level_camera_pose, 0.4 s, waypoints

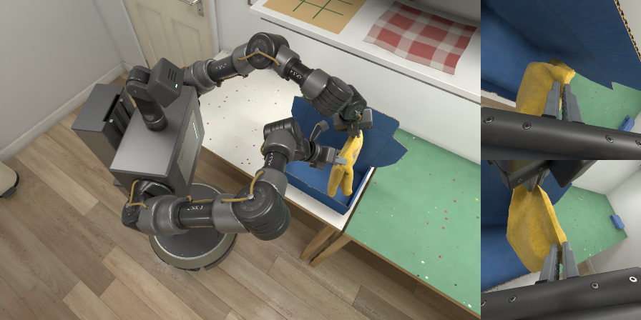R 318 762 446, 84 53 6, 47 -69 -55, 7. L 386 757 550, 43 89 12, 90 -41 -17, 6. Base. Camera 1060, -1 86 51, 100 1 0
R580690361584553506547431445007 L596689388543589512590459483006 B500500500

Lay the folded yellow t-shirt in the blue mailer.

R586693365586551500542430443007 L605692390542590512590461478007
